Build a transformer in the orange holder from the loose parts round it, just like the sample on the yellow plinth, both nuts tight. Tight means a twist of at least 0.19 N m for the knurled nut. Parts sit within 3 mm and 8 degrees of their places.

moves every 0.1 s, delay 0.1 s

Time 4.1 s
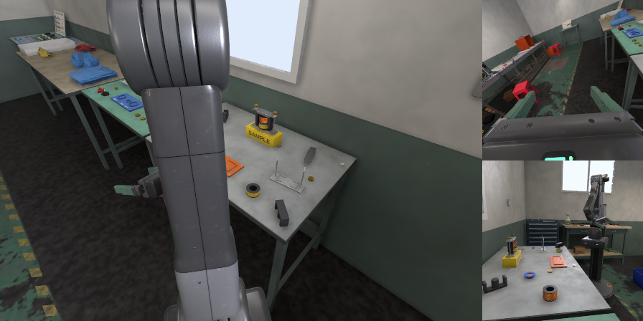C539 R423613373410529533540525588110e485510314 E488539

hold
B502501500
B508503500
R500500500 B517505499
B525507498
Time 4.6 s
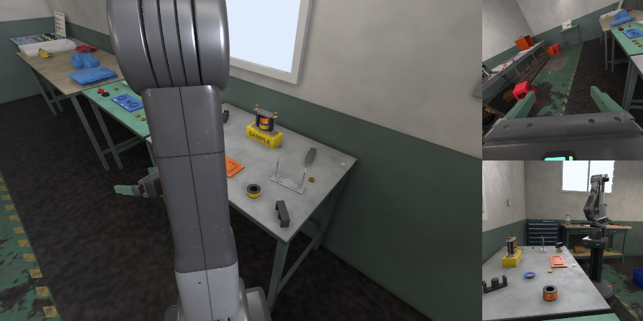C539 R423613373410529533540525588110e485510314 E488539

B533510498
B540513498
B546514497
B552516497
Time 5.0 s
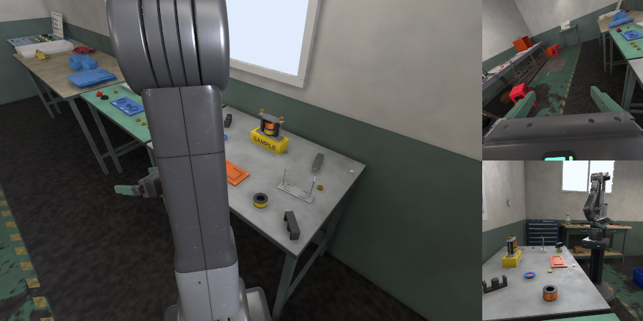C539 R423613373410529533540525588110e486510312 E488539

B557517497
B560519497
B563519496
B565520496
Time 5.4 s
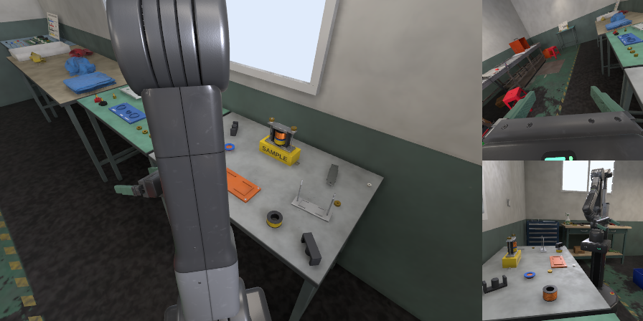C539 R423613373410529533540525588110e486510311 E488539

B565520496
B565520496
B564520496
B561519497
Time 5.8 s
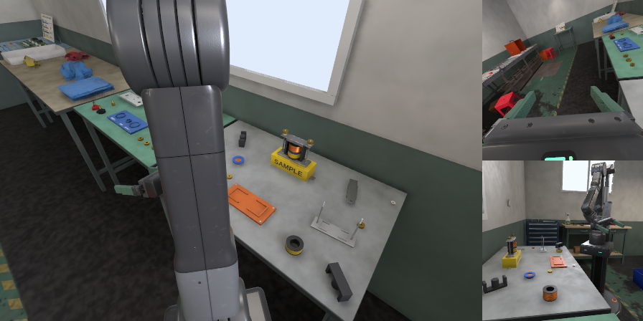C539 R423613373410529533540525588110e485510314 E488539

B557517497
B553516497
B547515497
B541513497
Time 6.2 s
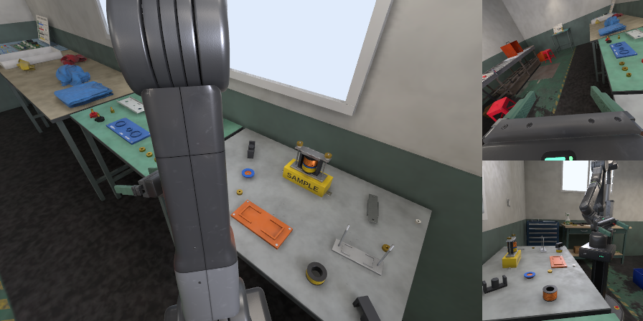C539 R423613373410529533540525588110e486510312 E488539

B534511498
B527508499
B519506499
B511503499
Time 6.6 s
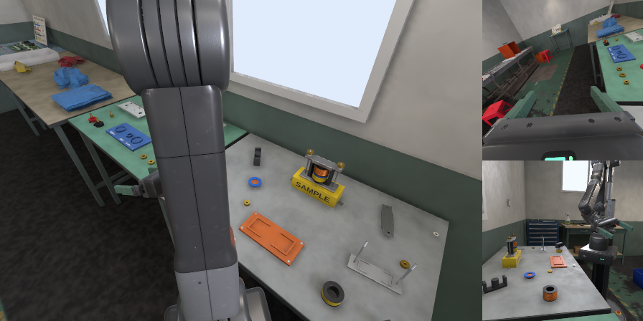C539 R424613372410529533540525588110e486510313 E488539

hold
hold
hold
hold
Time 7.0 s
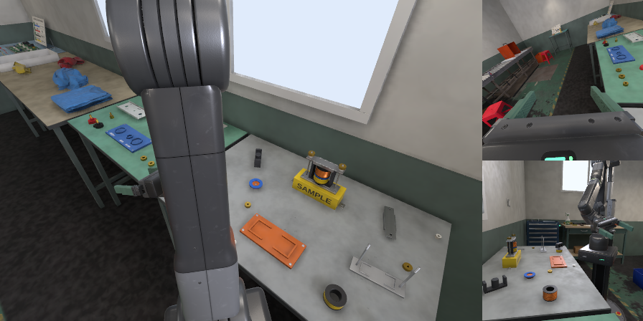C539 R423613373410529533540525588110e485510314 E488539

hold
E487506
E464518
E444528
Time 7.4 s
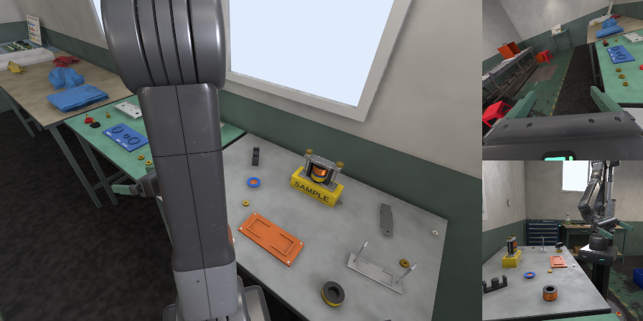C540 R419613371409529530538525589110e482510314 E487540

E441529
E458520
hold
hold
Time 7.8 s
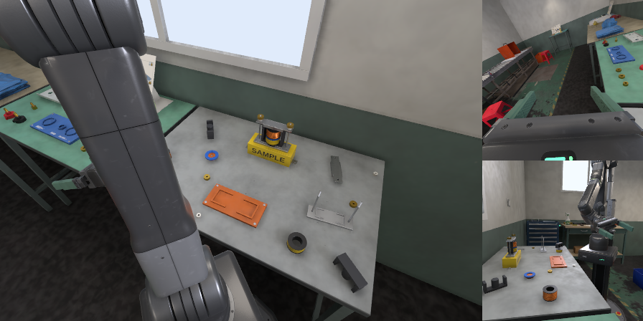C546 R390611350405529509517525595110e464508309 E474546

hold
hold
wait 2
R505501504501500499494
R511502509503501498477
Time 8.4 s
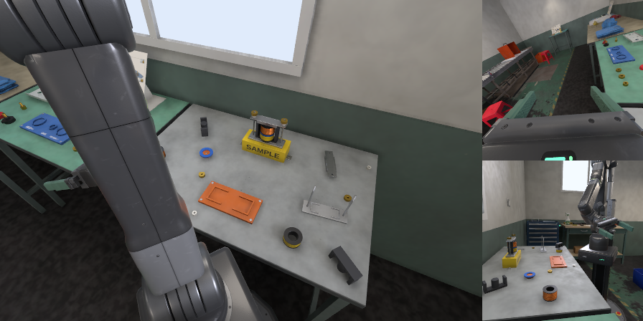C546 R389611349405529508516525596110e463508309 E473547

R521504518505502496500
R530506525506503494462
R536507531508504493500
R540508534509505492500
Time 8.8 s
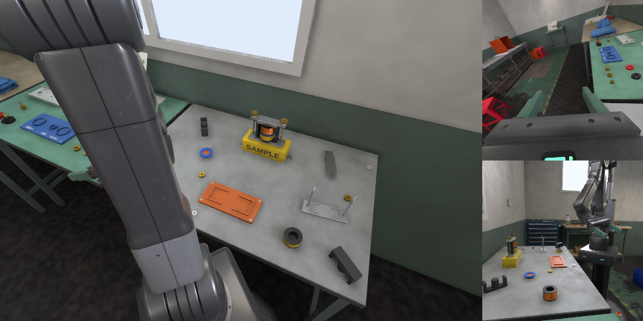C546 R399613358407535514520516597072e467508310 E473547

R543509534509505491500
R545509532508505490500
R546508529507505490500
R548508527507504490500
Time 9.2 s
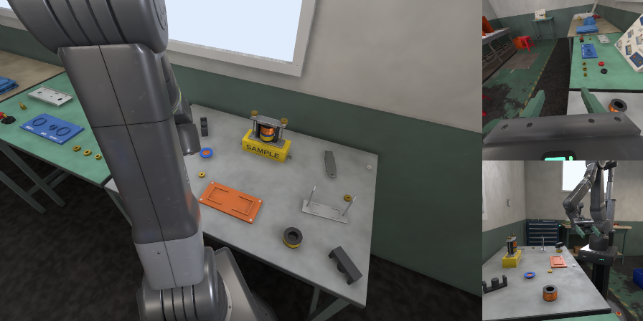C546 R416616371413543524527502596072e471508312 E473547

R550508525507504490500
R551508522506505489500
R551507519506505489500
R552506516505504489500
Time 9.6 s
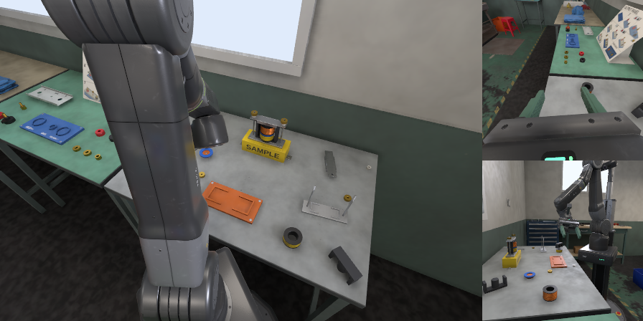C546 R438620382422553534533488594072e476508313 E473547

R554506513504504489500
R554505511504505489500
R554505508504504489500
R555505506503504489500
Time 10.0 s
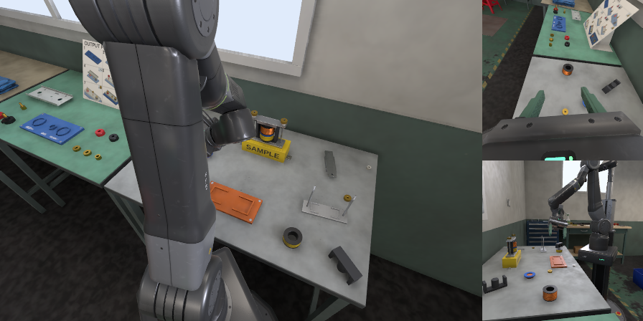C546 R465622389435563543536475590072e483509313 E473547

R556504503503504489500
R555503500502504489500
R555503497501504489500
R555503495501504489500
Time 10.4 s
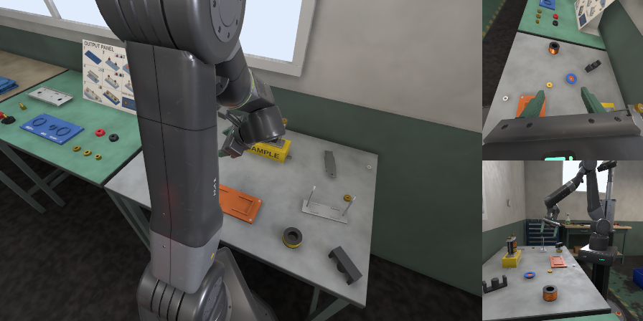C546 R489624390448570549536466587072e488509312 E473547

R555502492501504489500
R554501490500504488500
R554501487500504489500
R553500485499504489500
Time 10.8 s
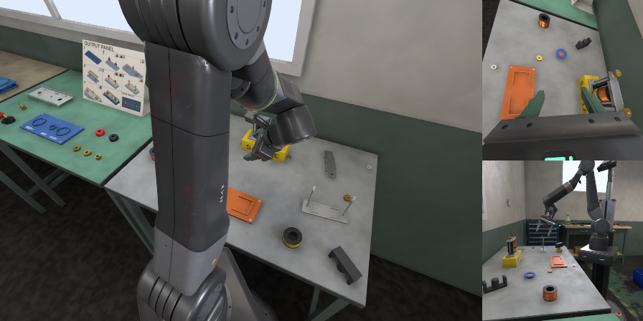C546 R514625386463577552535459585072e493509310 E473547

R552500482498504489500
R551499480499504489500
R551499477498504490500
R550498475497504490500
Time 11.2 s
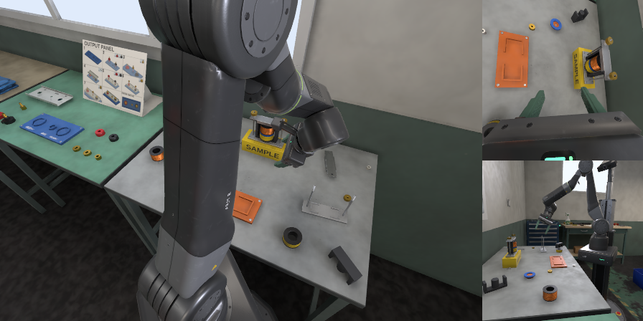C546 R537625378479582552533456583072e498509308 E473547

R548498473497504490500
R547499471497504490500
R546504471497503490500
R543511472496503491500
